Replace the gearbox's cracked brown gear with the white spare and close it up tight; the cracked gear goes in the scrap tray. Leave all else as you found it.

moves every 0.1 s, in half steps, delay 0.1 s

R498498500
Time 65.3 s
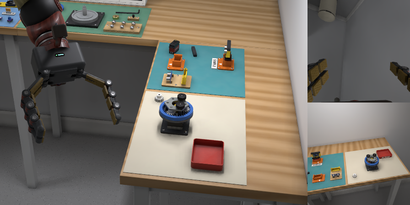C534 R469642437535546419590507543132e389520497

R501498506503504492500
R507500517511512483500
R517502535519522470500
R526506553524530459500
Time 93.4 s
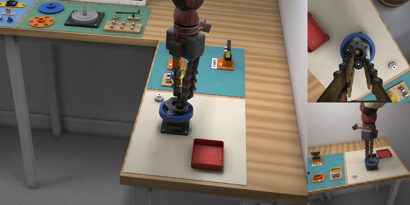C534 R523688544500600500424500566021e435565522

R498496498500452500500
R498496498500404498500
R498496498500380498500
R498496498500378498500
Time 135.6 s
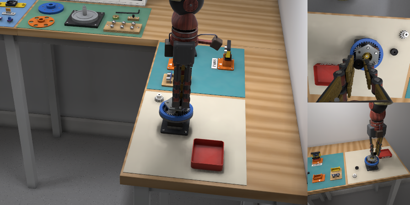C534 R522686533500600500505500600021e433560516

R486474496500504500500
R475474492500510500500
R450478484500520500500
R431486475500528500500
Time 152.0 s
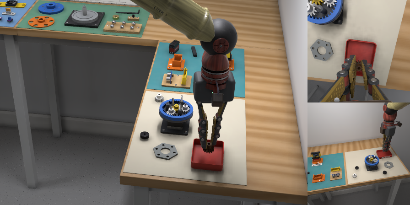C534 R538698505500600500600500503012e444578502

R498510498
R498524498
R496532499
R498526500
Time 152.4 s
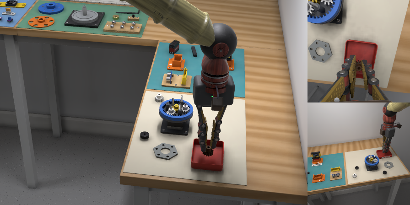C534 R538701505500600500600500503012e445580502

R496516499
R496512497
hold
hold
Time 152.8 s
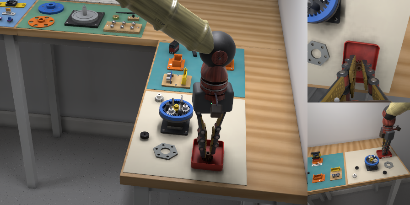C534 R538705505500600500600500503012e446583502

hold
hold
R496498497500500500510
hold
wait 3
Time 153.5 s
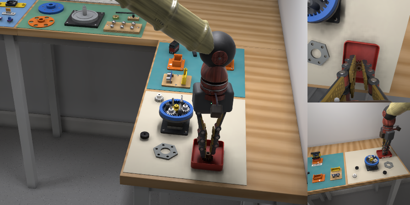C534 R538705505500600500600500503013e446583502

hold
hold
hold
R498494500500500500507
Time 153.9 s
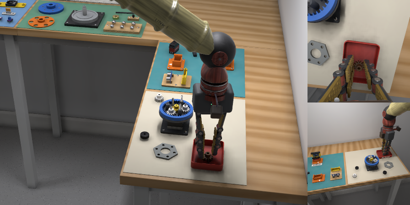C534 R538706505500600500600500503022e446583502

R498482500
R498464500
R496436497
R494420501
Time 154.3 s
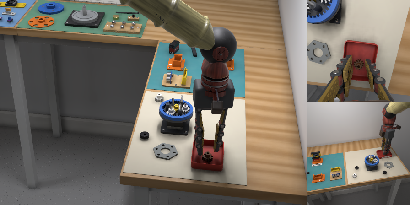C534 R538701505500600500600500503029e445581502

R490412513502498500500
R483420532
R471444558500498500500
R461468581
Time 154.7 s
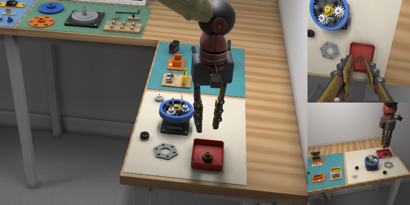C534 R536686509500600501600500504029e441570504

R455486596500496502500
R455492598
R454496600
R452498600500498500500
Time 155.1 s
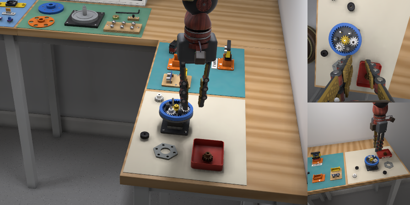C534 R528683529500600500600500505029e436563513

R452496600
R452494600502498500500
R452496600
R454498600502498500500
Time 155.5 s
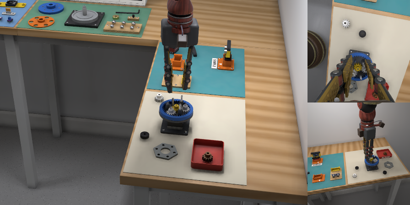C534 R519683550500600500600500507029e431559523

R455500598
R455508592502496500500
R464528573
R474550551
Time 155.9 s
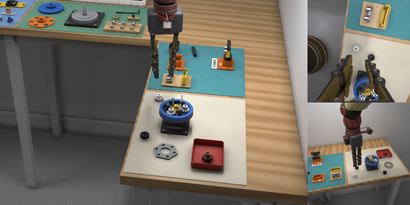C534 R510685569501600500600499509029e427558534

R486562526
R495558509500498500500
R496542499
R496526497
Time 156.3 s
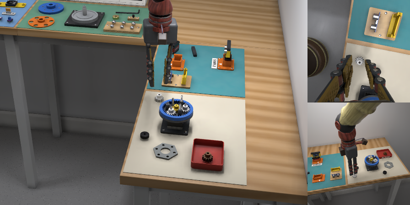C534 R508697575500600499600500510029e429565539

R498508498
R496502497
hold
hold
